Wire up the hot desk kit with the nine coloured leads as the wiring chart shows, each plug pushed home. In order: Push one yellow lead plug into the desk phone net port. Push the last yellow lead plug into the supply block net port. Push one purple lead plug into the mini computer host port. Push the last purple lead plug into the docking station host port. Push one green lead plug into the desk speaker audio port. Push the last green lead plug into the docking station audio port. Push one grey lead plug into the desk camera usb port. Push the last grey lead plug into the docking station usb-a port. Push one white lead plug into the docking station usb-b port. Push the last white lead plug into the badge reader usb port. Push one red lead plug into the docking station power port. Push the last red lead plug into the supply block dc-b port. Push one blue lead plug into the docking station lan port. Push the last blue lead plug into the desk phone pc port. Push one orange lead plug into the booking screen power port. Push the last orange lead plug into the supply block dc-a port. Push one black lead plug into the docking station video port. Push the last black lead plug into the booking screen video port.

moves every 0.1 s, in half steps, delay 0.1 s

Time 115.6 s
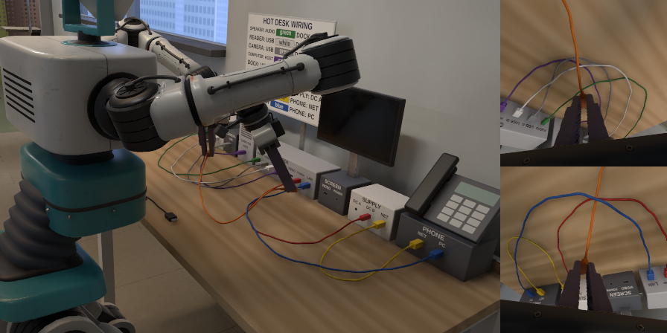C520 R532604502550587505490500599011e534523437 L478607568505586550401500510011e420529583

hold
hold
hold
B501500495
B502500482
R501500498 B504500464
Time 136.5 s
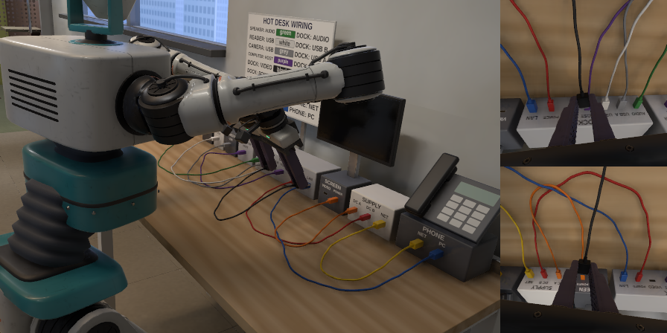C520 R543610516543587524451500587020e546528437 L527618565538587533435499576020e432542569

R531532509501478498500 L534528500501522498500
R519520506503486499500 L520520502500516500500
R508510502 L510510503
R502502501500498500500
L497500501501500498500
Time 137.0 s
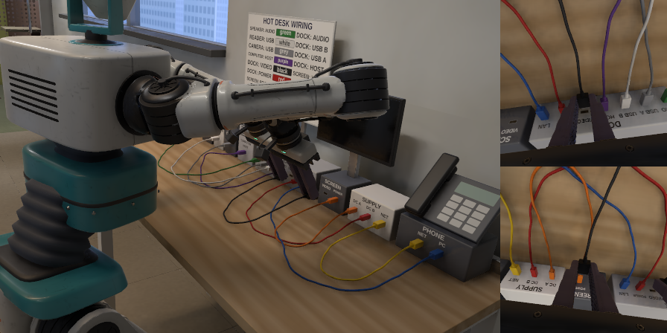C520 R546614517541586529443500582020e546532432 L531621565541586529443499582020e433546568

L497500501
R500500500
hold
hold
L510500503
L517500505
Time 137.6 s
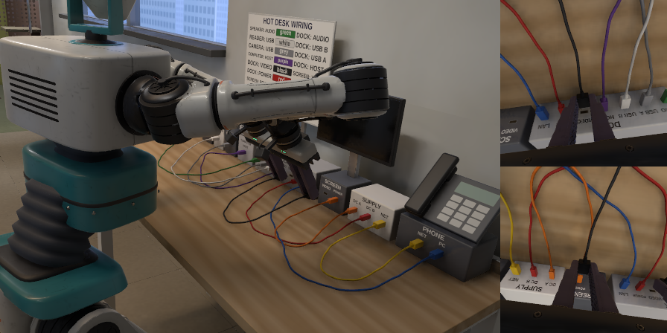C520 R546614517541586528443500582020e546532432 L531621565542586529443500582020e433546568

L515500505
L510500503
L508500507
L508500507
L512500510
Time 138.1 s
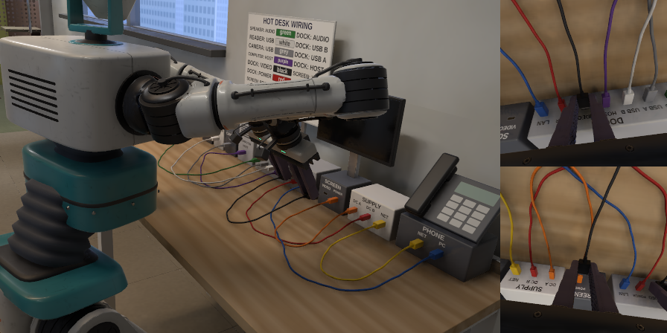C520 R546614517541586528443500582020e546532432 L534621567541586529443500582020e435547565

L515500513
L520500517503500497500
L525500520504500493500
hold
hold
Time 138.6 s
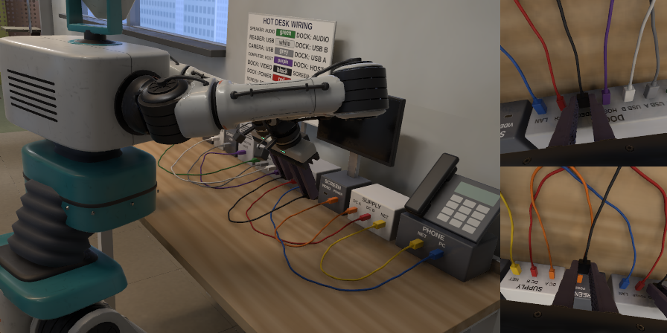C520 R546614517542586529443500582020e546532432 L536621568541587529443499582020e437548564

hold
L512498510
L505498506504500495510
L503498503
hold
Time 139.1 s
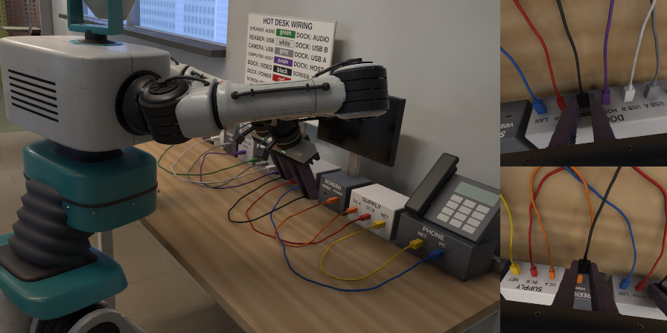C520 R546614517541586528443500582020e546532432 L536621568542586530443499582020e436548565

L505498504501500496500
R501500504 L500498500
R502498520 L493482496
R507498538 L485464495e485468514
R513500554e499486552 L467452506e471458527
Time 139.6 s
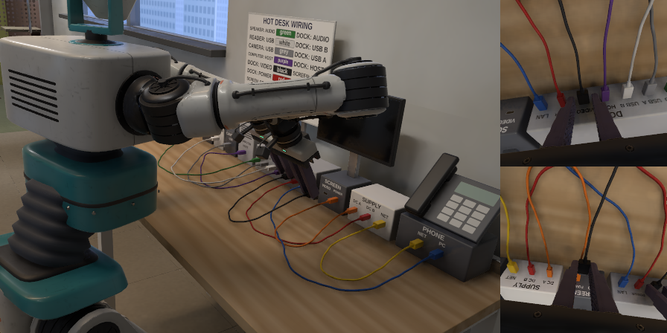C520 R548614523541587528443500582020e547531437 L534616568543585530443500582030e434545567

R517504562 L449446522e453456542
R519520552 L433446540500500500500
R520536536 L423450554
R517536520 L420458563
R509526511 L417468571e410476547
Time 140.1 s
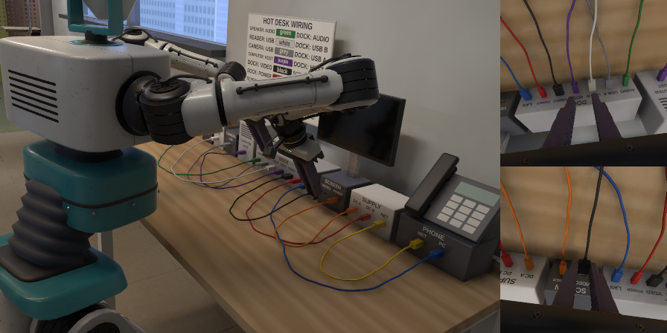C520 R552621533541587528443500582020e546533448 L514602581544585530443500582030e416535581

R503512503 L417474573500500500500e408480541
R502504501 L418478575e408488534
L418484577e412496527
L419486578e412498521
L421490578
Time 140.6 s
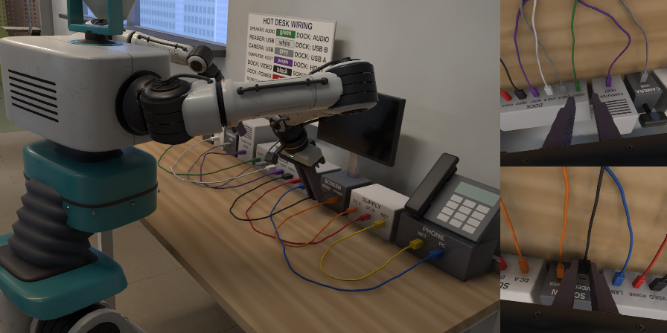C520 R553622534541586529443500582020e546534449 L494597600544584531443500582030e390532590

L421492578500500500500
L426494576
L433498567
L445502556502498501500e446506498
L455504545e461500496
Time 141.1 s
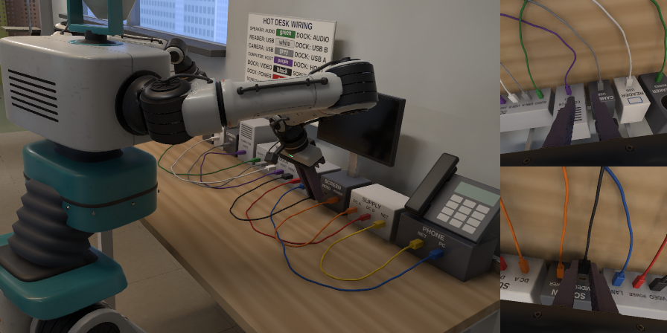C520 R553622534541586528443500582020e546534449 L475596619545584531443500582030e370535591

L467504532
L479504521500500500500
L491502510
L497502503
hold
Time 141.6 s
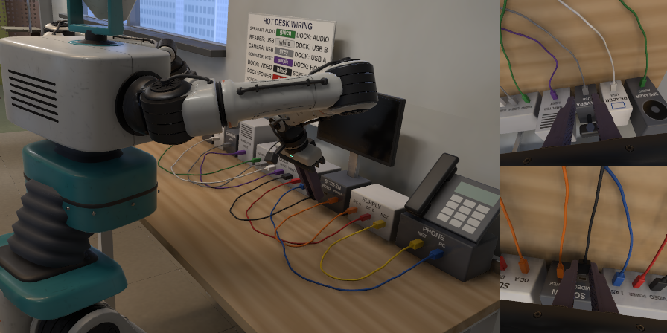C520 R553622534541586528443500582020e546534449 L470597624545584531443500582030e366536591

hold
R506500506 L500500500
R511498512
R511498512
R508500507
R506500506
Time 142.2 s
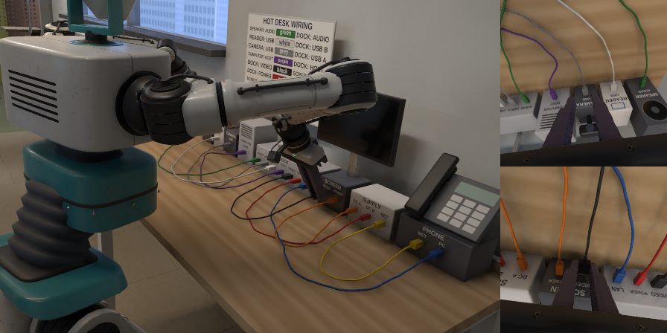C520 R555621536541586528443500582020e546534450 L470597624545584531443500582030e366536591

R508500507
R512500508
R515500511
R522502515503500497500
R526502517504500495500
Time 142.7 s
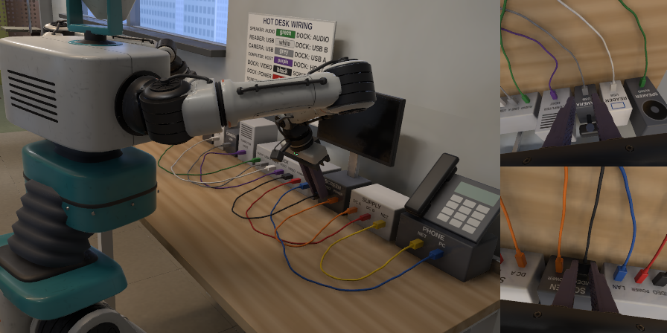C520 R556621537541587528443500582020e546534451 L470597624545584531443500582030e366536591

R521502513
R521500513
hold
hold
R512500508
R505500504506500495510
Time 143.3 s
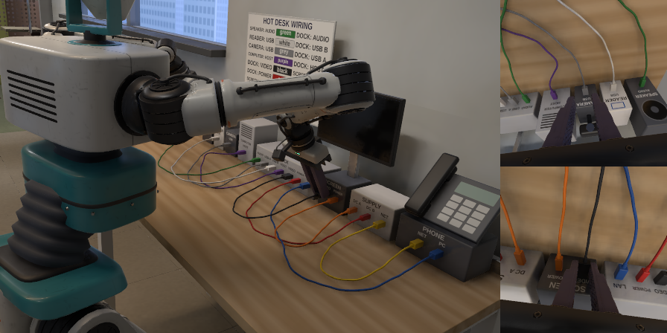C520 R557621537541587528443501582020e546534451 L470597624545584531443500582030e366536591

R503500503
R503498503
hold
hold
hold
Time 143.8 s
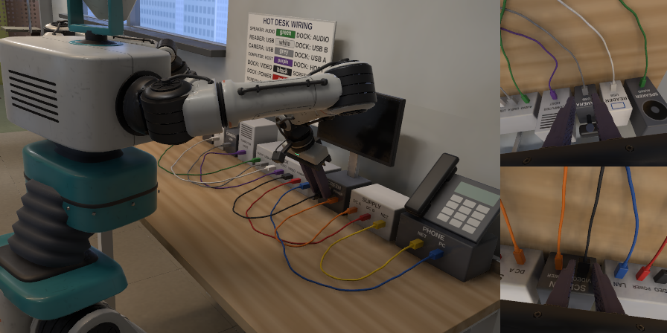C520 R557621538542586530443500582030e546534451 L470597624545584531443500582030e366536591

R499498497
R494484494
R488464490
R484444478
R480434464e497468461
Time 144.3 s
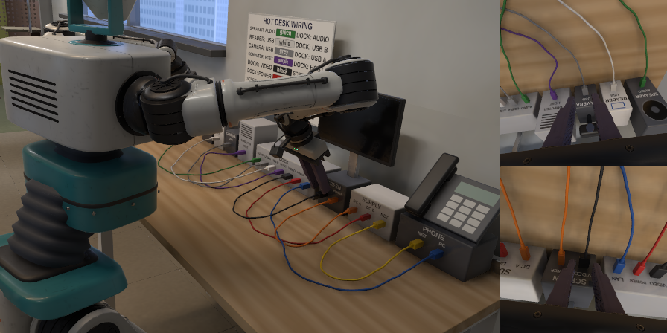C520 R555614535542585530443499582030e546531447 L470597624545584531443500582030e366536591

R482436450501500498500e495468448
R487444440e495478436
R492454431e496496425
R496460425
R497466422
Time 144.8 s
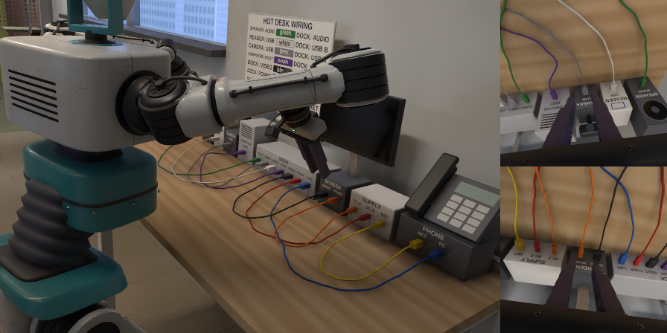C520 R551599518543585531443499582030e545527427 L470597624545584531443500582030e366536591

R498468424499502497500
R498470432
R497474443
R498478460500500500500
R499484477
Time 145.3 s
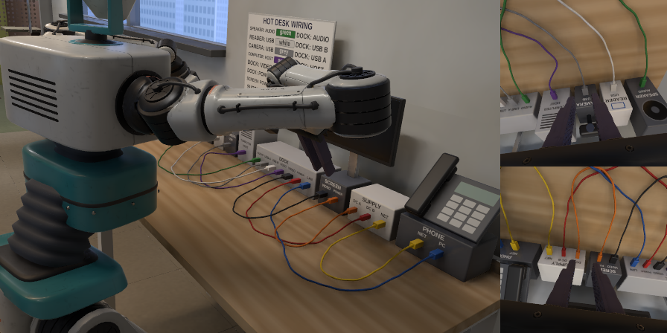C520 R550590501544584532443499582030e540534408 L470597624545584531443500582030e366536591

R499492489
hold
hold
hold
hold
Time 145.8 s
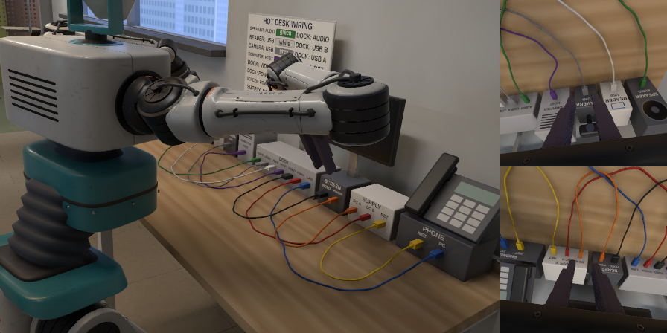C520 R550590500544584531443500582030e540535407 L470597624545584531443500582030e366536591

hold
hold
hold
hold
hold
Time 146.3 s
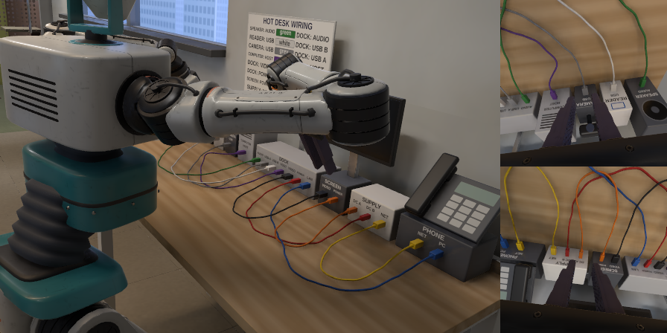C520 R550590500544584531443500582030e540535407 L470597624545584531443500582030e366536591

done
